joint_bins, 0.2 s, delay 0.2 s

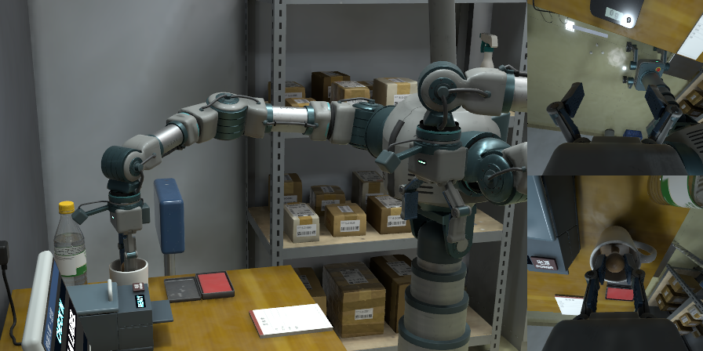R joints 105 22 -110 56 -75 81 -146, 661 -198 96, 0 -1 -100, -5 -100 1, 30. L joints 8 117 23 121 125 -93 38, 344 360 310, 0 0 -100, 0 -100 0, 96. Torso joints 251. Base. Camera 1028 1151 694, -43 -86 -28, -89 45 0

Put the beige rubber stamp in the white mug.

126 127 128 127 128 127 128 53 127 128 128 128 128 128 128 255 128 128 128 128
